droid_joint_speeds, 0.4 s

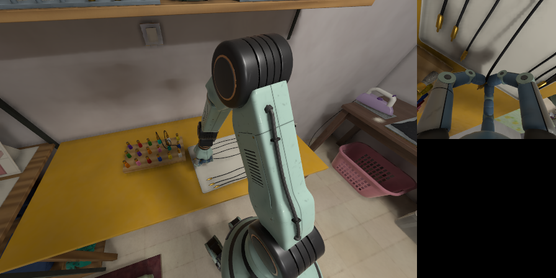R joints 8 24 124 22 21 161, 397 -29 60, 9 10 -99, -98 16 -8, 3, tips 0 -11 131, 7 5 130, -4 8 131. Torso joints 266. Base. Head -34 49. Camera 38 166 713, 55 -37 -75, -56 -83 0

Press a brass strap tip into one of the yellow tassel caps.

[-0.47, -0.54, 0.35, 0.11, -0.46, -0.37, 1.00, 0.000, 0.000, 0.000, 0.000, 0.000, 0.000, 0.000, 0.000, 0.000, 0.000, 0.000, 0.000, 0.000, 0.00, 0.00]
